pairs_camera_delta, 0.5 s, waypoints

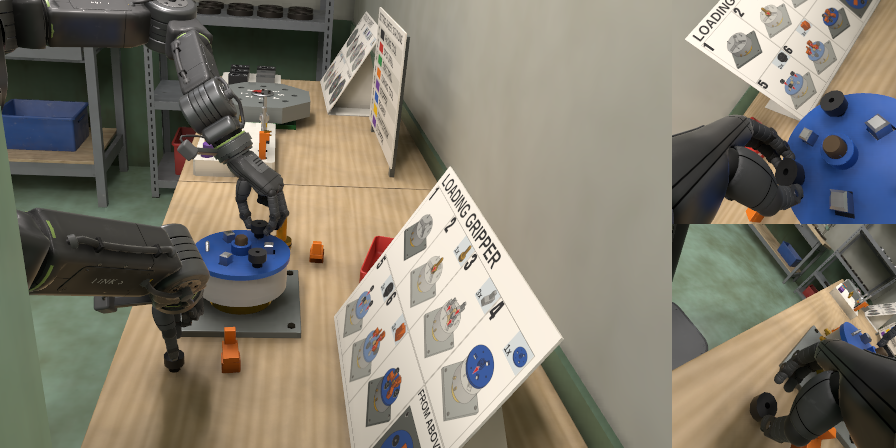R -221 159 894, -1 89 45, -24 -44 86, 33, tips 12 17 104, 20 62 105, 5 63 105, -8 34 55, -18 33 50. L -125 2 1066, -8 90 43, -94 -21 26, 21, tips 12 -24 104, 21 -58 105, 5 -57 105, -8 -33 50, -18 -33 45. Base. Camera 1447, 7 -90 -43

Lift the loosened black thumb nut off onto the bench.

R: position x=+0 y=+0 z=-1 grip=+1 thumb thumb_x=+0 thumb_y=+0 thumb_z=+0 index index_x=+0 index_y=+0 index_z=+0 middle middle_x=+0 middle_y=-1 middle_z=+0 ring ring_x=+0 ring_y=+0 ring_z=+0 little little_x=+1 little_y=+0 little_z=-1 | L: position x=+1 y=-5 z=-4 rotation rx=+1.6 ry=-18.6 rz=-9.6 grip=-15 thumb thumb_x=+2 thumb_y=-13 thumb_z=-4 index index_x=-1 index_y=+7 index_z=-2 middle middle_x=+0 middle_y=+6 middle_z=-2 ring ring_x=+0 ring_y=-1 ring_z=-2 little little_x=+0 little_y=-1 little_z=-1 | base forward=+0 left=+0 turn_left=+0.0
